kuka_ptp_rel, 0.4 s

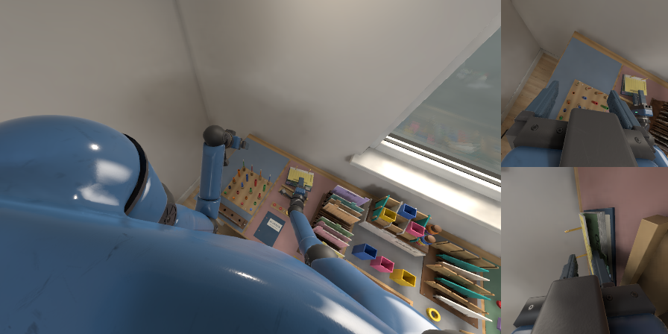R joints -24 16 33 38 30 61, 610 -49 810, 96 10 -28, -28 -2 -96, 30. L joints 16 2 129 9 -97 -3, 510 300 1084, 57 0 -82, 13 -99 9, 94. Torso joints 785. Base. Camera 92 29 1695, 47 22 -86, 43 -90 0

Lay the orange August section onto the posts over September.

R: PTP_REL {A1 -0.30, A2 -2.68, A3 4.74, A4 2.85, A5 -1.41, A6 -3.03}
L: PTP_REL {A1 -0.03, A2 -0.08, A3 0.17, A4 -0.02, A5 -0.05, A6 0.02}
